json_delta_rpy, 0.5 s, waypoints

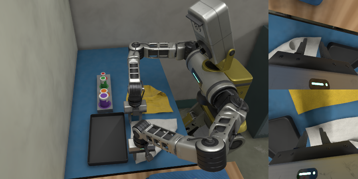R 399 -12 808, 0 5 -100, -100 7 0, 41. L 415 205 808, -1 -5 -100, 100 -7 0, 42. Base. Camera 555 768 1724, -14 -74 -66, -98 19 0

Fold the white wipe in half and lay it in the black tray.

{"right": {"position": {"x": -0.3, "y": 0.4, "z": -17.3}, "rotation": {"roll": 0.3, "pitch": -0.1, "yaw": 0.9}}, "left": {"position": {"x": 1.2, "y": 0.5, "z": -18.1}, "rotation": {"roll": 0.0, "pitch": -0.2, "yaw": 0.6}}, "base": {"forward": -0.2, "left": 0.0, "turn_left": 0.0}}
